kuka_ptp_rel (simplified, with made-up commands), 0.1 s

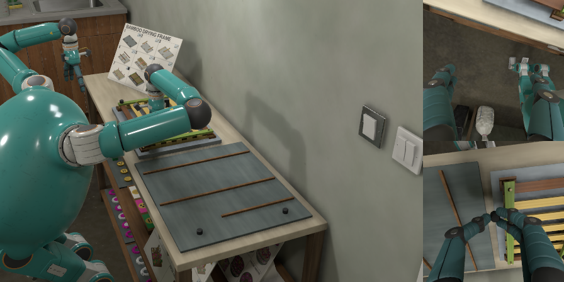R joints 121 50 -69 113 101 -93 17, 426 -30 105, 1 3 -100, 28 96 4, 8, tips 0 -12 145, 12 12 146, -12 12 146. L joints 125 130 -69 131 -60 104 -56, 291 404 190, 0 1 -100, 0 -100 -1, 126, tips 0 75 145, 12 -74 147, -12 -74 147. Torso joints 353. Base. Camera -343 -1458 958, 51 71 -48, 82 -58 0

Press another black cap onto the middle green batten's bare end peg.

R: PTP_REL {A1 0.84, A2 -4.26, A3 -0.74, A4 -3.80, A5 -0.64, A6 0.23, A7 0.44}
R: GRIP(0.0)
L: PTP_REL {A1 -0.18, A2 0.02, A3 -0.34, A4 0.17, A5 -0.22, A6 -0.34, A7 -0.04}
SET_torso({t1 1.8})
